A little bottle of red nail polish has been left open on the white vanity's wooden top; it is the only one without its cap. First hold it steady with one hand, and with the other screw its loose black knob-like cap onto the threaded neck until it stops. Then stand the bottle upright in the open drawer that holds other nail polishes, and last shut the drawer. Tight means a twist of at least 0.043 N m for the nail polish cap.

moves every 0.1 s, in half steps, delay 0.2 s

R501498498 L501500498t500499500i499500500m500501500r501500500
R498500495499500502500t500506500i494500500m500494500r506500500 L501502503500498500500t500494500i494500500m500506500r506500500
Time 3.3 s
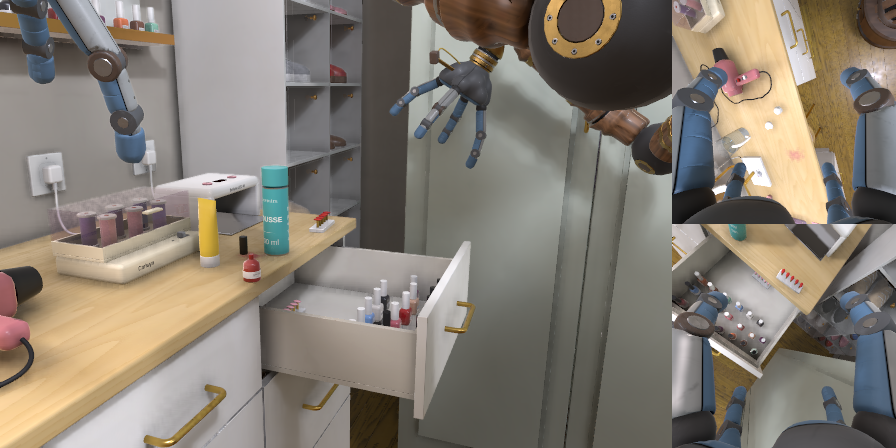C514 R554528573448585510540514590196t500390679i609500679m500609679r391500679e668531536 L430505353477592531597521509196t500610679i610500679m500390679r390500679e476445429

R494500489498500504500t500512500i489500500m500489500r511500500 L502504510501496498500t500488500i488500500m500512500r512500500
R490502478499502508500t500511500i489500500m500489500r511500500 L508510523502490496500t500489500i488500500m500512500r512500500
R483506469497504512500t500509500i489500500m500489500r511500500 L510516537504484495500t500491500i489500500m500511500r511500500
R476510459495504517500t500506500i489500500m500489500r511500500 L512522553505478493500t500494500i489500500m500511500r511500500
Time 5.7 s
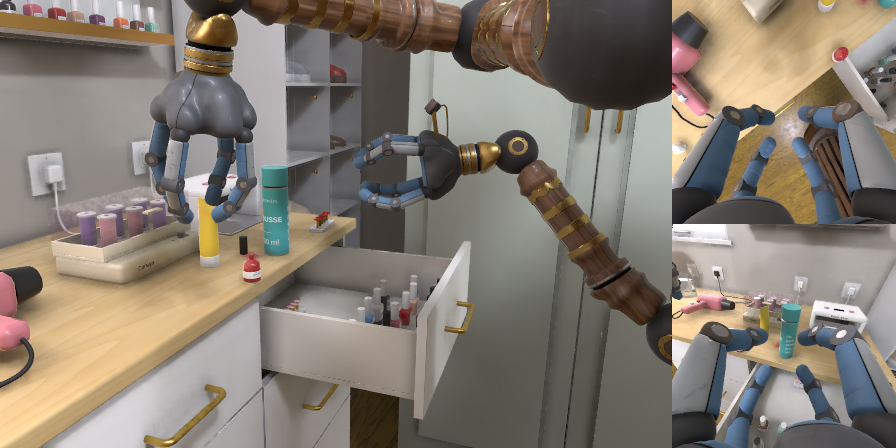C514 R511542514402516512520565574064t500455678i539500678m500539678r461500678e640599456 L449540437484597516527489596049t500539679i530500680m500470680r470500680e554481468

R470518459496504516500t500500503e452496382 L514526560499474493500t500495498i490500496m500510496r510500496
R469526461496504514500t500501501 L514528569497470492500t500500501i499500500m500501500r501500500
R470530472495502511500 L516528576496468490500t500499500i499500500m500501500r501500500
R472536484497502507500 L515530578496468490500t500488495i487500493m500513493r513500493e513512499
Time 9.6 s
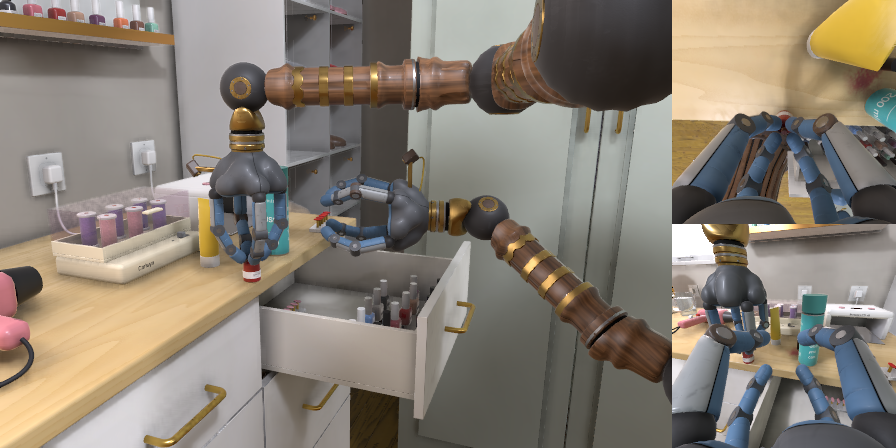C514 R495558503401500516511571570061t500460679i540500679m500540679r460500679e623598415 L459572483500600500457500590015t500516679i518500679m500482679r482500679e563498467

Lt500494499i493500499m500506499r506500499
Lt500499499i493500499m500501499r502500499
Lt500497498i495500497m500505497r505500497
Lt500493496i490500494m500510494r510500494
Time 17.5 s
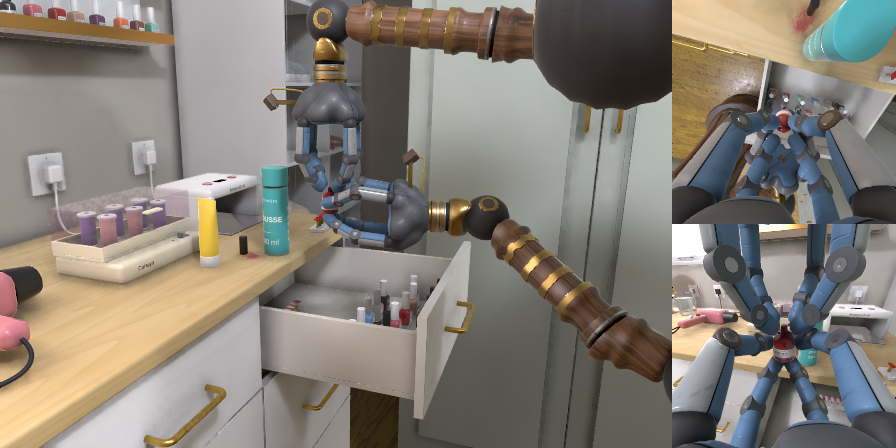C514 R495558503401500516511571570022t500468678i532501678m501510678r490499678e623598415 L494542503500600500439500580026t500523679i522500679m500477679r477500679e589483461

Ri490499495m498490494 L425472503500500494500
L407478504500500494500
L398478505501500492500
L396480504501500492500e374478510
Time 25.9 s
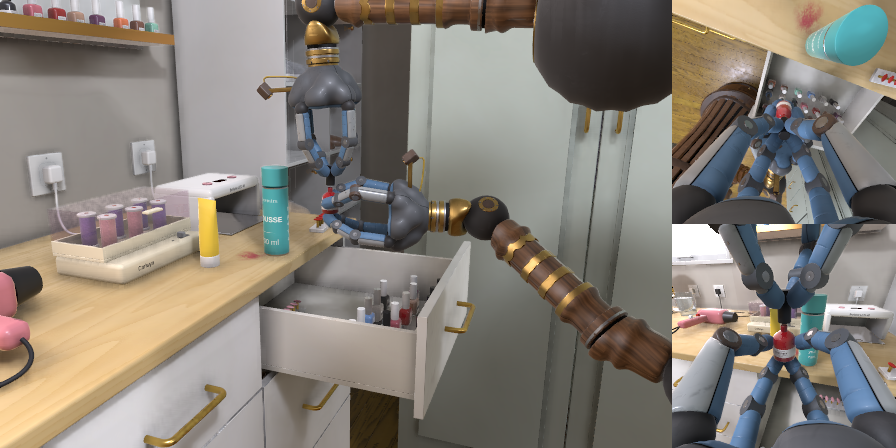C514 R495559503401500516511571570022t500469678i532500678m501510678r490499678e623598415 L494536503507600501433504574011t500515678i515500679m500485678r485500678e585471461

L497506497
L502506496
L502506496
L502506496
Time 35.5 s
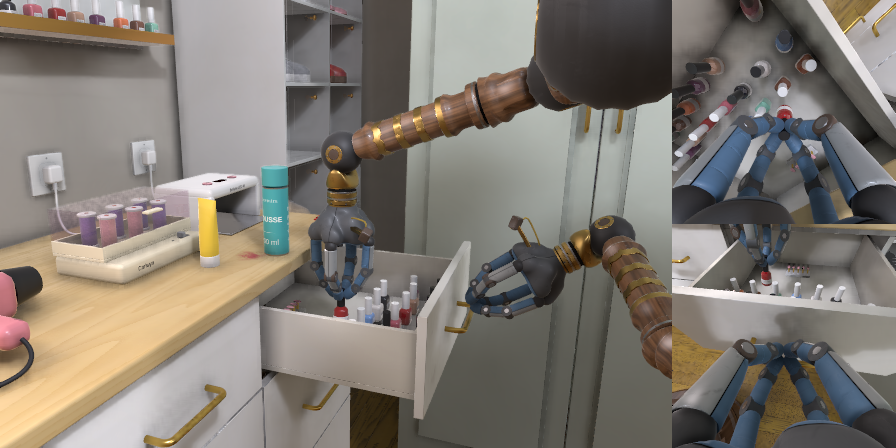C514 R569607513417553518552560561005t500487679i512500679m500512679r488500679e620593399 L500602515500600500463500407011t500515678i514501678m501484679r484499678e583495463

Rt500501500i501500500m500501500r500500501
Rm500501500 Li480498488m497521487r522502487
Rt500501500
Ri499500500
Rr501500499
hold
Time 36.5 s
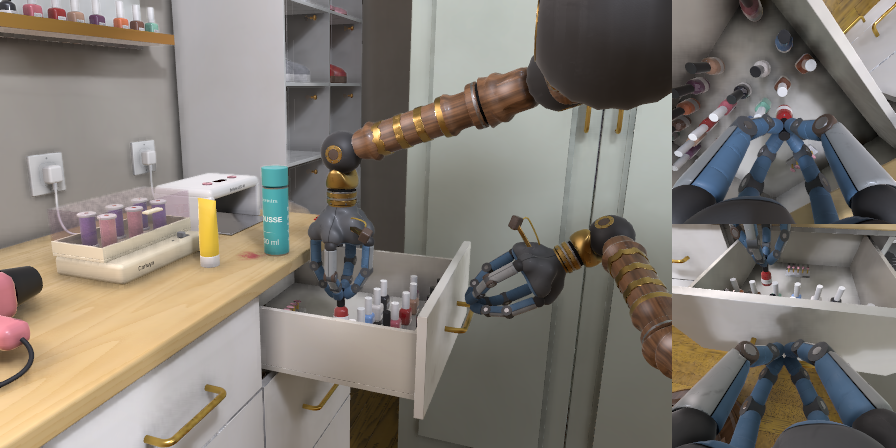C514 R569607513417553518552560561006t500487679i513500680m500513679r487500679e620593399 L500602515500600500463500407011t500515678i514499678m498485679r484501679e583495463

hold
L501504498i480502488r522497486
L501512498
L499524497
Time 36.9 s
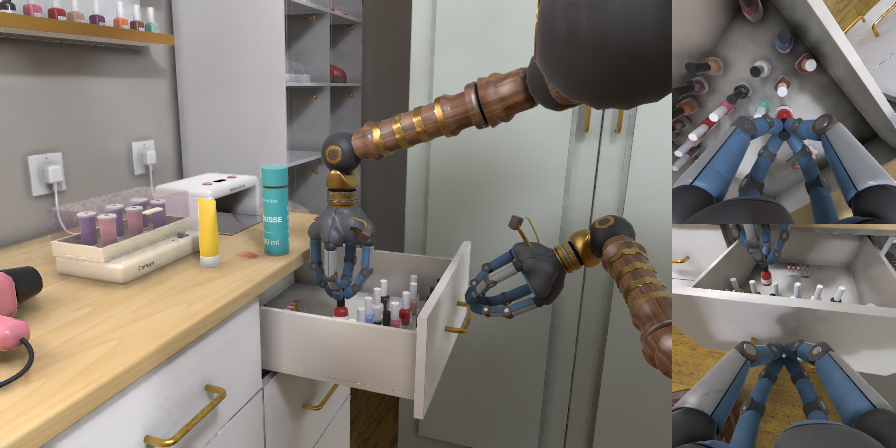C514 R569607513417553518552560561006t500487679i513500680m500513679r487500679e620593399 L500602515500600500463500407011t500515678i514499678m498485679r484502679e583495463

L499536497e486520503
L501540498e483520504
L502538496
L502528496
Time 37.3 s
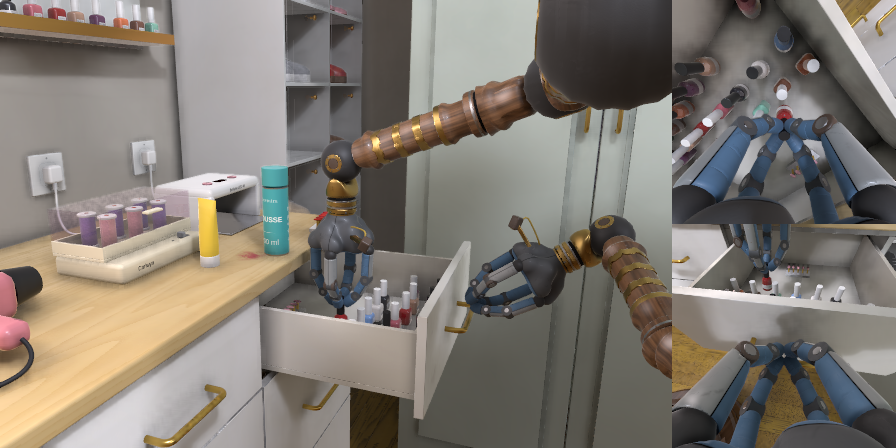C514 R569607513417553518552560561006t500487679i513500680m500513679r487500679e620593399 L500607515500600500463500407011t500515678i514499678m499484679r484501679e582499463

L501520498
L501512498
L499506497t499486492i480503488m501521487r522497486
L499506497
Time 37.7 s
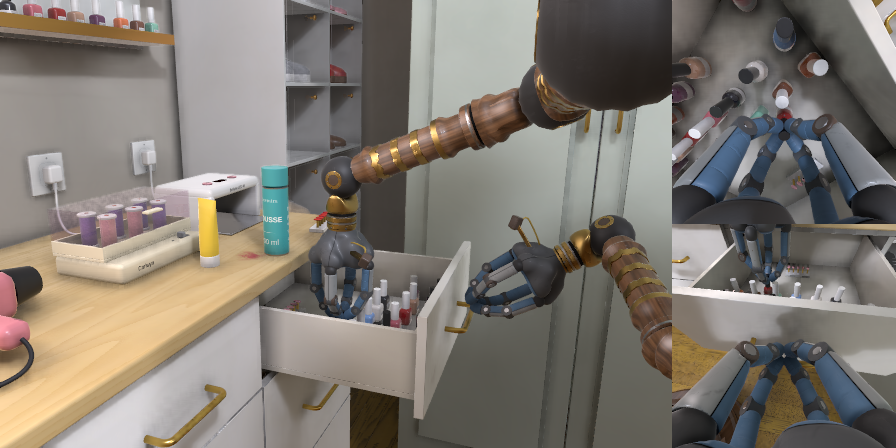C514 R569606513417553518552560561006t500487679i513500680m500513679r487500679e620593399 L500614515500600500462500407011t500515678i514499678m499485679r484501679e581503463

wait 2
Lt499491495i488501493m500513493r514498492
Lt500499499i498500499m500502499r502500499
Lt500501500i501500500m500499500r499500500
Lt500501500i501500500m500499500r499500500
Lt500502500i502500500m500498500r498500500
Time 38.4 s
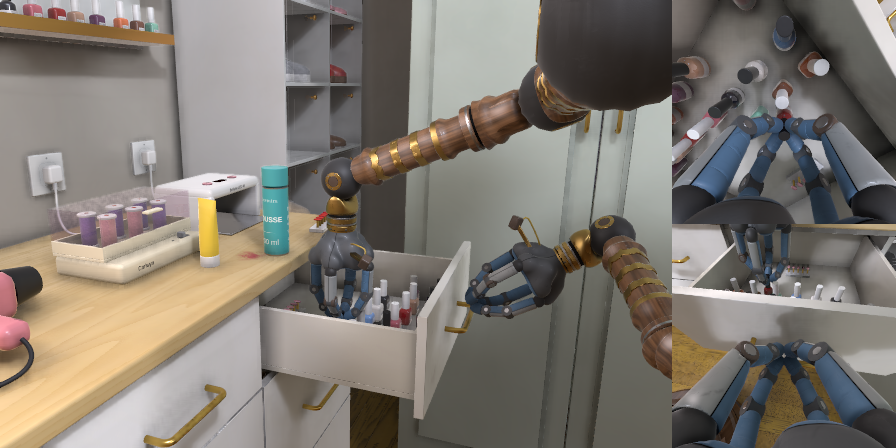C514 R569607513417553518552560561006t500487679i513500680m500513679r487500679e620593399 L500615515500600500463500407013t500516678i515500679m499484679r483501679e580503463

Lt500502500i502500500m500497500r498500500
Lt500504500i504500500m500496500r496499500
hold
Lt500501500i502500500r498500500
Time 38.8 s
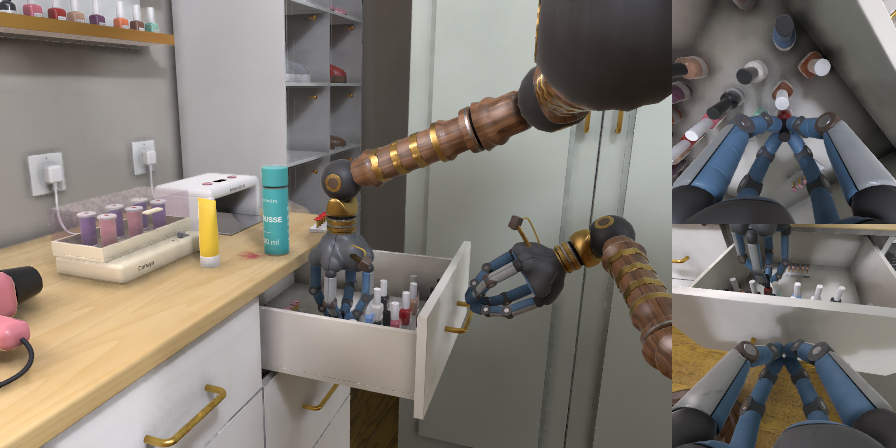C514 R569607513417553518552560561006t500487679i513500680m500513679r487500679e620593399 L500615515500600500463500407017t500518679i518500679m499482679r481501679e580503463

Li501500500
Lt500501500i501500500r500499500
L501492498t500501500m501499500
L501482498i501500500
L501470498i501500500r499500500
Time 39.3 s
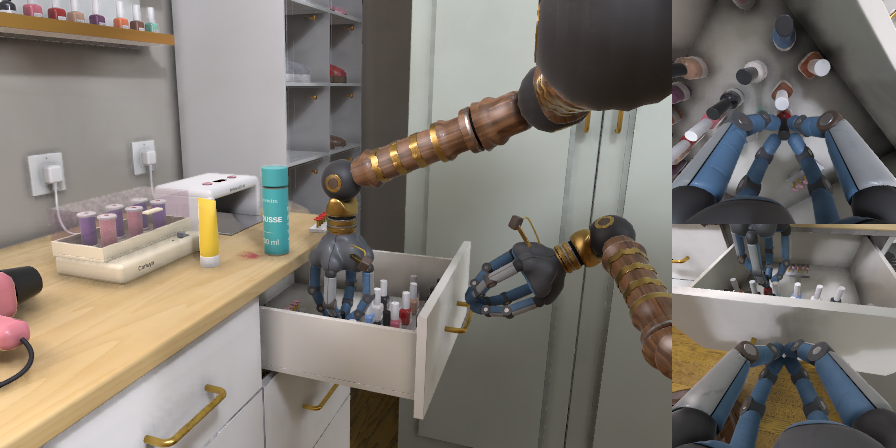C514 R569607513417553518552560561006t500487679i513500680m500513679r487500679e620593399 L500615515500600500463500407022t500521678i521500679m499479679r479501679e580503463

L500456496
L501440498e500462504
L500426500
L499414497
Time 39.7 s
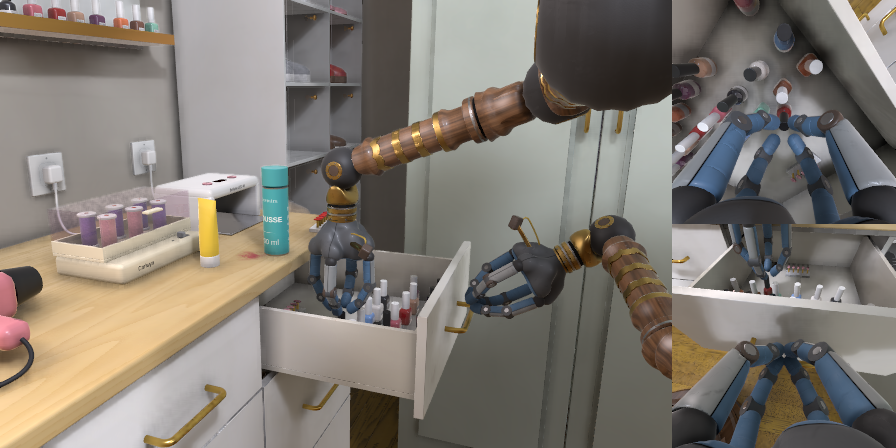C514 R569607513417553518552560561006t500487679i513500680m500513679r487500679e620593399 L500608515500600500462500407024t500521679i521500679m500478679r478500679e582500463

L500408496e506450500
L501404498e503442499
Re497502501 L501406498
L499418497
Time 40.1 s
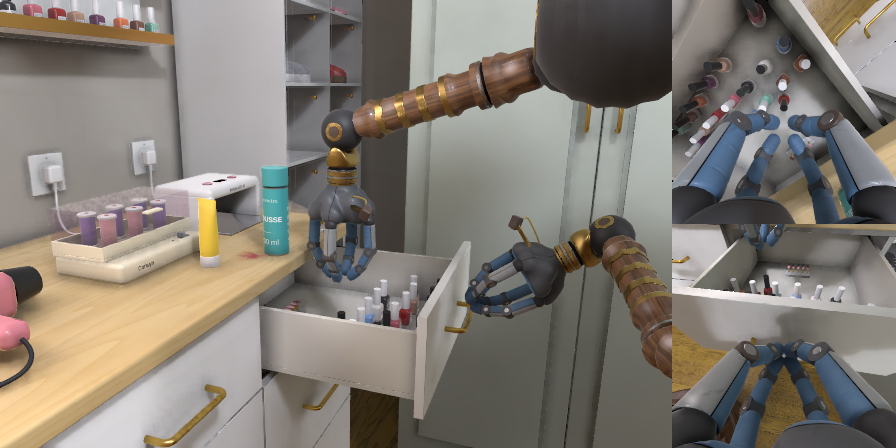C514 R569606513417553518552560561006t500487679i513500680m500513679r487500679e620593399 L500588515500600500462500407024t500521679i522500679m500478679r478500679e585489463

L498432499
L499458497
L501472498
hold
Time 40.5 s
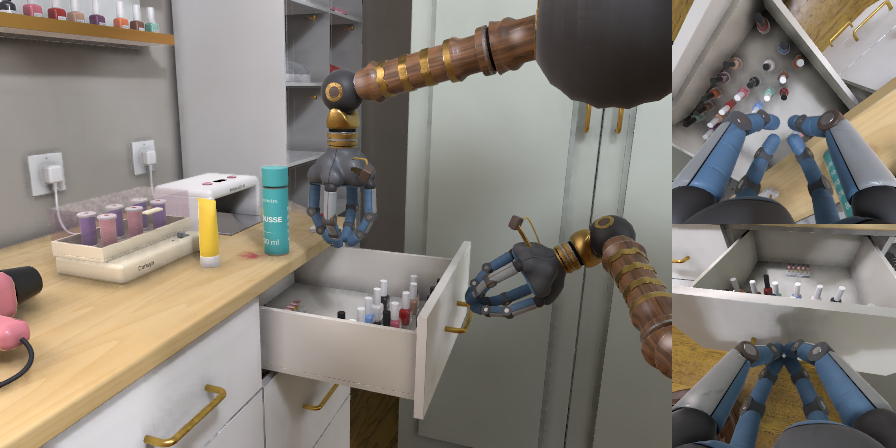C514 R569607513417553518552560561006t500487679i513500680m500513679r487500679e619593399 L500572515500600500462500407024t500521679i522500679m500478679r478500679e586478462

hold
L499500497
hold
R498500499 L500498496t500505500i505500500m500495500r495500500
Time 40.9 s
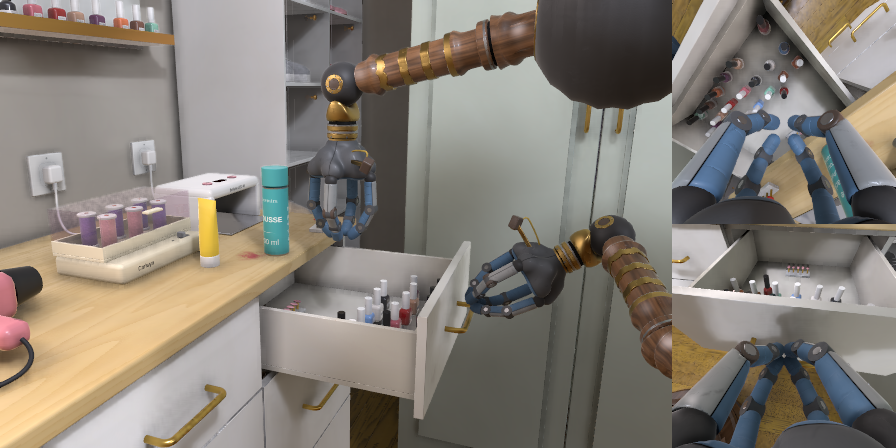C514 R569607513417553518552560561006t500487679i513500680m500513679r487500679e619593399 L500570515500600500463500407024t500521679i522500679m500478679r478500679e587477461

R494500500 L497494492504500502500t500511500i511500500m500490500r490500500
R486498503 L493488486507500503500t500516500i515500500m500485500r485500500
R478498506 L489480480512500507500t500514500i514500500m500486500r486500500
R469498511 L484472471518500510500
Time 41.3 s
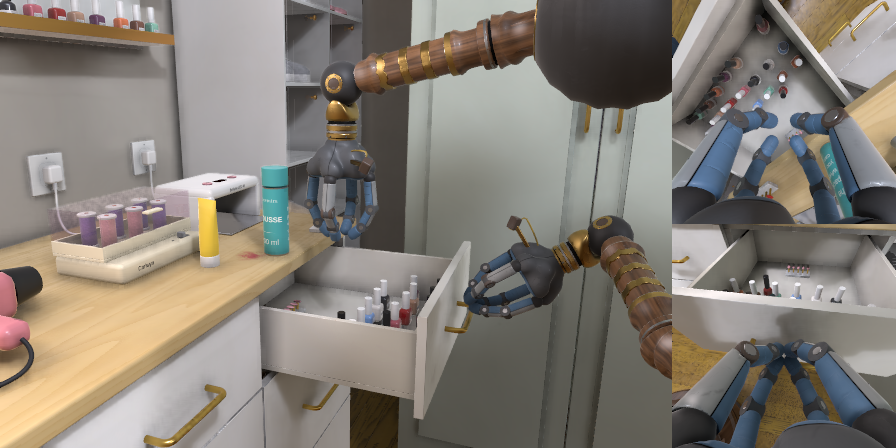C514 R568607513417553518552560561006t500487679i513500680m500513679r487500679e619593399 L499569514499600502463501407037t500529678i528500678m500472678r472500678e587476461

R457498514 L478466465523500512500
R447498519 L476462459526500515500
R432500521 L475460457527500518500e537474479
R424500526 L471458455530500517500e533470479
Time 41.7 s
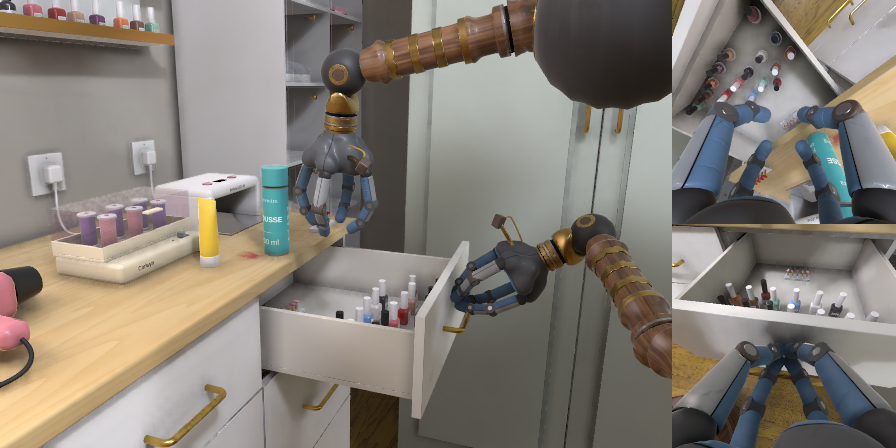C514 R560607517417553518552560561005t500488679i511501679m500513679r487500679e621594402 L495563509492598517462513408060t500540678i539500678m500461679r461500678e593472458

R418498529502502501500 L471460455530498517500e525476482
R416498530 L471460455528498516500
R416498530 L472460453527500518500
R418498529 L472460453529500519500
